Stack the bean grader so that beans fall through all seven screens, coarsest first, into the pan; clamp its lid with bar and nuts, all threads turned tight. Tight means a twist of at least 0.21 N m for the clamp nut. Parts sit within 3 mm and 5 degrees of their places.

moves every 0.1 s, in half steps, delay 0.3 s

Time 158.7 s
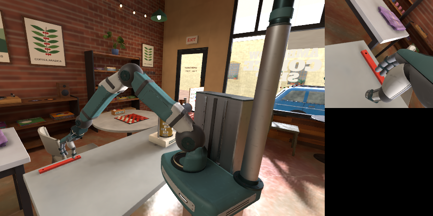C513 R374609426500600500405500531049t515515624i521579626m504579625e469499402

hold
hold
hold
hold
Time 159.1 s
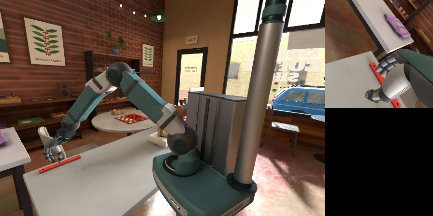C513 R366609417500600500404500528049t515515624i521579626m504579625e459499394

hold
hold
R486500527500504500500 B500500500
R471502557500508500500
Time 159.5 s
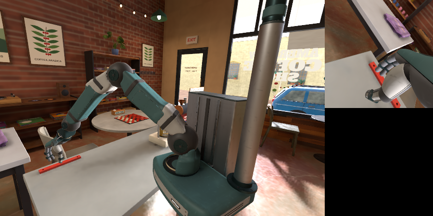C513 R366609417500600500404500528049t515515624i521579626m504579625e460499394

R458504582500512500500
R455508592500512500500
R456524590500512500500
R462544580502510501500
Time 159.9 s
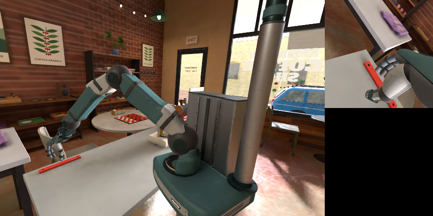C513 R361610427500600500405500532049t515515624i521579626m504579625e457504398

R475558550
R491558520
R501538503
hold
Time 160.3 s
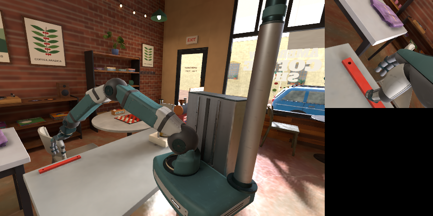C513 R354616441501600500408501538049t515515624i521579626m504579625e452515404

hold
hold
hold
hold
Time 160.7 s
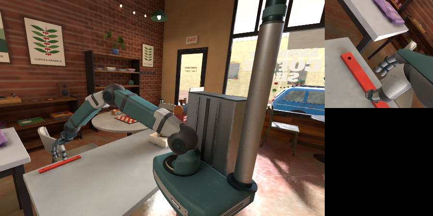C513 R354622442500600500408500538049t515515624i521579626m504579625e449521406

hold
R500518500
R500536500
R502546501
R502538501
R502522501
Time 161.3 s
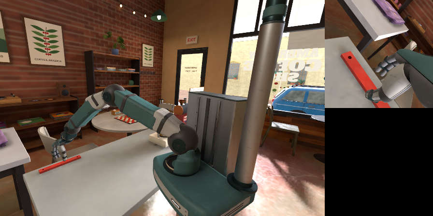C513 R354625442500600500408500538049t515515624i521579626m504579625e449521406

R500508500
hold
hold
Rt501505500i500494500m500495500
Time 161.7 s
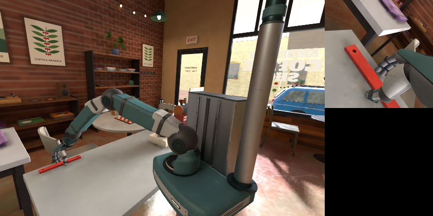C513 R354631443500600501408500538049t515515624i521579626m504579625e447526407

hold
Rt500505500i500494500m500495500
Rt500505500i500494500m500495500
Rt500504500i500494500m500495500
Rt500504500i500494500m500495500
Rt500504500m500495500
